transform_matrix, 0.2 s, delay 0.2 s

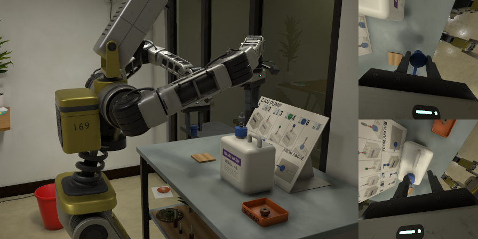R 518 -58 311, 1 1 -100, -83 -56 -1, 47. L 384 132 193, 0 -1 -100, -100 0 0, 39. Base. Camera -209 -1184 612, 36 90 -26, 93 -38 -1
right matrix: 0.558 -0.830 0.006 0.518 -0.830 -0.558 0.006 -0.058 -0.002 -0.008 -1.000 0.311; gripper: 0.047
left matrix: -0.002 -1.000 0.004 0.384 -1.000 0.001 -0.005 0.132 0.005 -0.004 -1.000 0.193; gripper: 0.039
base: 0.000 0.000 0.000

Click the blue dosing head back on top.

right matrix: 0.559 -0.829 0.001 0.505 -0.829 -0.559 0.003 -0.160 -0.002 -0.003 -1.000 0.311
left matrix: -0.002 -1.000 0.002 0.432 -1.000 0.002 -0.003 0.096 0.003 -0.002 -1.000 0.262; gripper: 0.029
